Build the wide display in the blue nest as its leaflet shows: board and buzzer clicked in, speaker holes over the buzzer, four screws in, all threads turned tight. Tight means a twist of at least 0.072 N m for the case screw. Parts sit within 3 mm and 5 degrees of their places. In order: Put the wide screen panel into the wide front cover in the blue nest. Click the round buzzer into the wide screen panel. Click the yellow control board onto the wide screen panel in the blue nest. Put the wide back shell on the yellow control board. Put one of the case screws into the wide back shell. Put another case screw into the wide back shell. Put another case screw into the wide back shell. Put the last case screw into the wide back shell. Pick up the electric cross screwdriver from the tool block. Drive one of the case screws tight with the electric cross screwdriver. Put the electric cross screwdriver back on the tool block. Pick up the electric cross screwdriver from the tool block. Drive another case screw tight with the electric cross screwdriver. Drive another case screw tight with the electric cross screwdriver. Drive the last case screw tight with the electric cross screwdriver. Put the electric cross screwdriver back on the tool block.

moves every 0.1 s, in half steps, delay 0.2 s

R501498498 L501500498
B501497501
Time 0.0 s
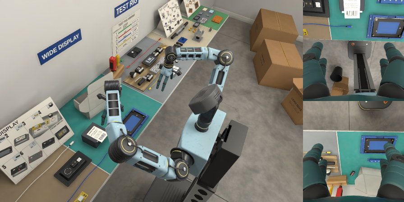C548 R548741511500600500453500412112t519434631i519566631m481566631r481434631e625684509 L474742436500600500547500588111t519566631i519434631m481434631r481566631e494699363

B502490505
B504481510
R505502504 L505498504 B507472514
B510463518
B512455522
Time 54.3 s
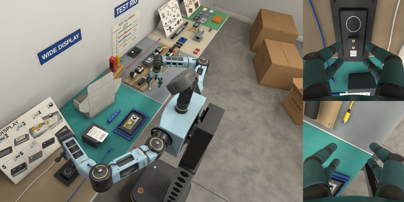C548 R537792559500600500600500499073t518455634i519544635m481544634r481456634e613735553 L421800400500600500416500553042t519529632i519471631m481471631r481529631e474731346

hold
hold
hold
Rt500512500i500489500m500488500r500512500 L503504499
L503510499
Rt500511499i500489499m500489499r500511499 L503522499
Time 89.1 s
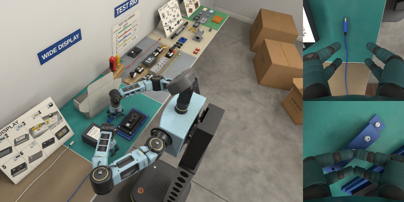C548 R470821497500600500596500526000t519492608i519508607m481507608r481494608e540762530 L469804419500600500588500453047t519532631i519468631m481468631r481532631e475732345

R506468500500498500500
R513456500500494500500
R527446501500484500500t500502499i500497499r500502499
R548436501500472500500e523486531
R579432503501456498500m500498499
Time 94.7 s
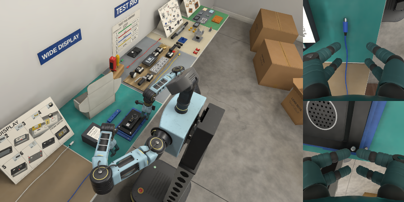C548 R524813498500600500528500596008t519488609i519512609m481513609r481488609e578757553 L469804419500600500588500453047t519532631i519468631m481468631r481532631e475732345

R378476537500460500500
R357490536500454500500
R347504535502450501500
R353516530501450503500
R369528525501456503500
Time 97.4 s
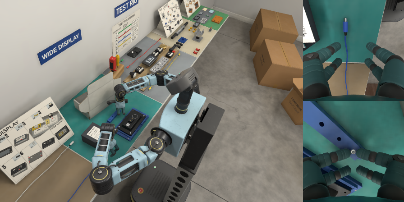C548 R477821509500600501474499597008t519488608i519512609m481513609r481488609e547757539 L469804419500600500588500453047t519532631i519468631m481468631r481532631e475732345

hold
Rt500504501i500496501m500495500r500505500
Rt500499501i500501501m500495500r500505500
R502502501t500500499i500499499m500499499r500501499
Rt500502498i500496497m500498497r500502497
Rm500498497r500502497
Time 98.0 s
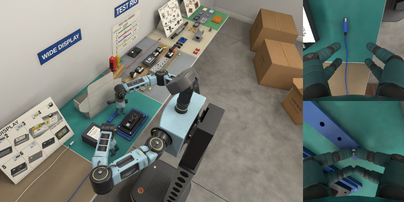C548 R477821509500600501474499597003t519491609i519510609m481507609r481493609e547757539 L469804419500600500588500453047t519532631i519468631m481468631r481532631e475732345

Rm500497498r500503498
hold
R504498501
R504494501
R502486501
R503478499500498500500
R506470500500496500500t500502499
R516466503500488500500
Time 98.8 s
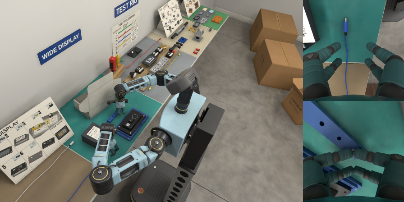C548 R477820509500600501474499597000t519492608i519508608m481507608r481494608e547757540 L469804419500600500588500453047t519532631i519468631m481468631r481532631e475732345

R535464508500472500500
R559468512500450500500
R588474519500426500500
R609480522499408497500
R611488523499408497500
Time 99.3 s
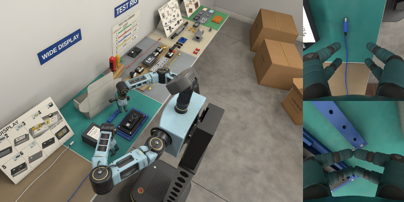C548 R481814510499600501461499592000t519492608i519508608m481507608r481494608e551754543 L469804419500600500588500453047t519532631i519468631m481468631r481532631e475732345

R599496521499418497500
R571502514499440497500
R544504508501462498500
R522504503
R510502501501492498500
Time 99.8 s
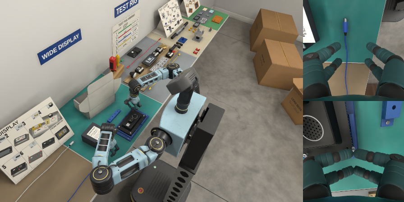C548 R501812514498600500417499556000t519492608i519508608m481507608r481494608e567751553 L469804419500600500588500453047t519532631i519468631m481468631r481532631e475732345

hold
hold
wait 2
R501502498
R501504498
R501508498
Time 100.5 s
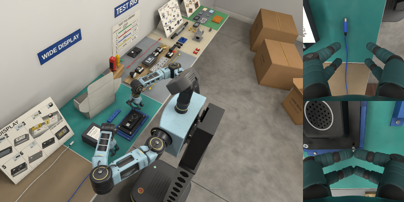C548 R503812515500600500413499549000t519492608i519508608m481507608r481494608e569750553 L469804419500600500588500453047t519532631i519468631m481468631r481532631e475732345

R501512496
R501514496
R501516496
R501516498
R503514499
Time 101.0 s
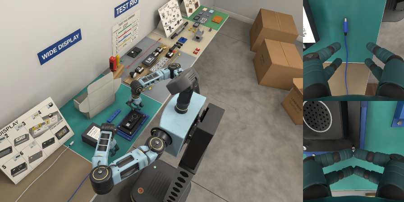C548 R503814514500600500413499549000t519492608i519508608m481507608r481494608e569751553 L469804419500600500588500453047t519532631i519468631m481468631r481532631e475732345

R502510501
R502508501
hold
hold
hold
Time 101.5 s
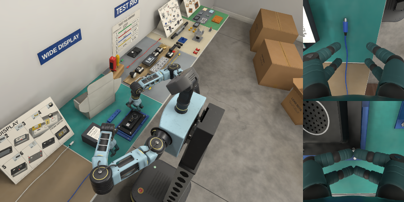C548 R503817514500600500413499549000t519492608i519508608m481507608r481494608e569752552 L469804419500600500588500453047t519532631i519468631m481468631r481532631e475732345

Ri500498499m500498499r500502499 L503484499t500505500i500495500m500495500r500505500
Rt500501500i500499500m500499500r500501500 L503464499
Rt500499500i500501500m500501500r500499500 L502432501m500496500
R502498501t500496500i500504500m500503500r500497500 L502402501
R502492501m500504500r500496500 L502370501
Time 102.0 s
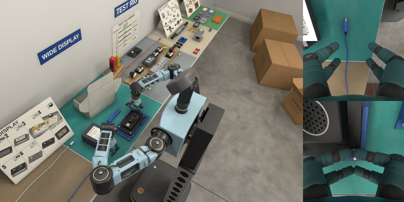C548 R503817514500600500413499549000t519492608i519508608m481507608r481494608e569752552 L469800419500600500588500453055t519536631i519465631m481464631r481536631e475731344

R503480499m500504500r500496500 L503350499i500499500
R503460499r500497500 L503348499e503454503
R503442499t500499501i500501501 L503360497
R503428499 L504390499
R502422501r500499501 L504422499
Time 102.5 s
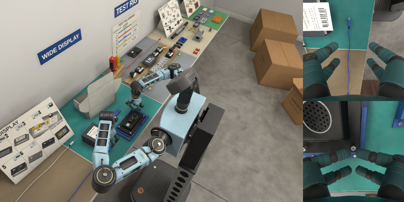C548 R503813514499600500413499549008t519488608i519512608m481511609r481489609e569751553 L469774419499600501588501453057t519537631i519463631m481463631r481537631e477726343

R501430498m500501500 L503456499
R500442500 L503478499
R503464499
hold
hold
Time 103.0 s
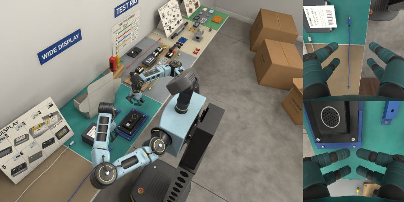C548 R503800514499600500413499549009t519487609i519512609m481512609r481488609e569747554 L469761419500600500588500452057t519537631i519463631m481463631r481537631e477721344

hold
hold
B500499500
B502494500
B504488500
B507481500
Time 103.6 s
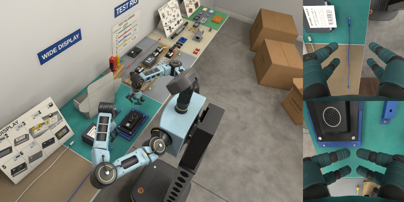C548 R503798514500600501413499549009t519487609i519512609m481513609r481488609e569746554 L469761419500600500588500453057t519537631i519463631m481463631r481537631e477720344

B509475500
B511469500
B513463500
B515458500
B517453500
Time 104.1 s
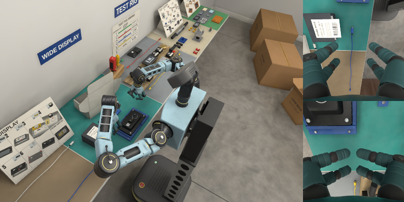C548 R506799528500600501413499549009t519487609i519512609m481513609r481488609e571746566 L472761432500600500588500452057t519537631i519463631m481463631r481537631e478720356

B518448499
B519444499
B521440500
B522437500
B523435500
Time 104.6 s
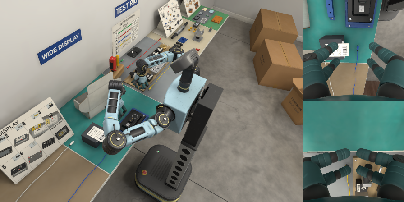C548 R511799556500600500413499549009t519487609i519512609m481513609r481488609e576746593 L477761461500600500588500452057t519537631i519463631m481463631r481537631e483720383

B524433500
B524431500
B524430499
B524431499
B524431500
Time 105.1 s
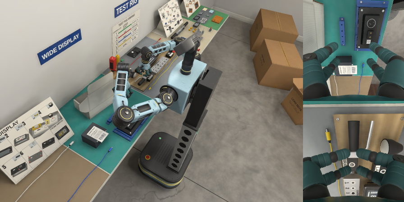C548 R517799594500600500413499549009t519487609i519512609m481513609r481488609e582746630 L483761499500600500588500452057t519537631i519463631m481463631r481537631e490720420

B524432500
B524434500
B523436499
B521439500
B520442500
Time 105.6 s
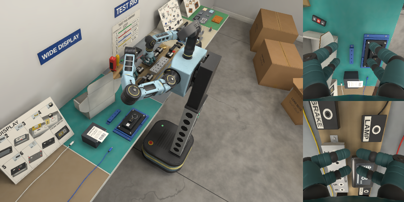C548 R524799632500600500413499549009t519487609i519512609m481513609r481488609e589746668 L490761537500600500588500452057t519537631i519463631m481463631r481537631e497720458

B519446500
B517451499
B515456500
B514461500
B512466500
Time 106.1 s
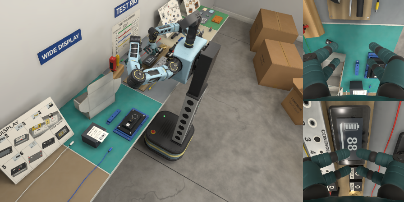C548 R530799663500600500413499550009t519487609i519512609m481513609r481488609e595746700 L496761568500600500588500452057t519537631i519463631m481463631r481537631e502720490

B510472500
B508479500
B505485500
B503491500
hold
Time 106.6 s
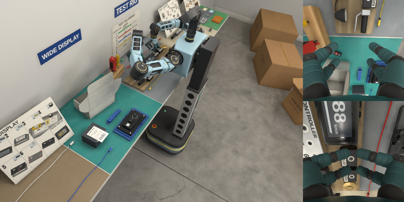C548 R533799679499600500413499550009t519487609i519512609m481513609r481488609e599746717 L499761584500600500588500452057t519537631i519463631m481463631r481537631e505720508

hold
hold
hold
hold
L499490502500490500500
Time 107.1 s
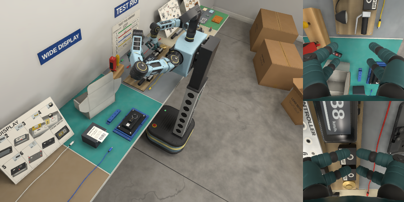C548 R533798680500600500413499550009t519487609i519512609m481513609r481488609e599746720 L499761585500600500588500452057t519537631i519463631m481463631r481537631e506720510

L493482502500478500500
L477476507500458500500
L458474511500438500500
L430476519500414500500
L407478526499396502500
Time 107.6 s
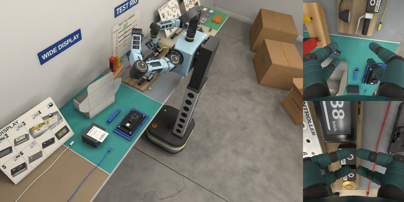C548 R533798680500600500413499550009t519487609i519512609m481513609r481488609e599746720 L497758586500600500594500465057t519537631i519463631m481463631r481537631e505720511

L386486531499384502500e475476551
L376492536501380503500e473472561
L372500535501378504500
L375504532501380504500
L391510529501390504500
